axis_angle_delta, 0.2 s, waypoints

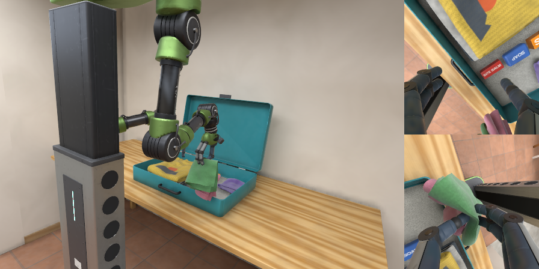R 308 -204 272, -42 0 -91, -89 21 41, 5, tips 0 -10 142, 12 12 145, -12 12 145. L 397 57 225, 0 0 -100, 73 -68 0, 99, tips 0 59 146, 12 -57 146, -12 -57 146. Base. Camera -535 -746 636, 81 54 -23, 56 -83 6

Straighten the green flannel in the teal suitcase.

right position: 0.2 0.0 0.0; rotation: -0.34 0.32 -0.89 0.1; gripper: 0.0; thumb: 0.0 2.4 -1.3; index: 0.0 -2.1 -1.0; middle: 0.0 -2.0 -0.9
left position: 0.2 0.0 -0.1; gripper: 10.0; thumb: 0.0 0.0 0.0; index: 0.0 0.0 0.0; middle: 0.0 0.0 0.0
base: 0.1 0.0 0.0
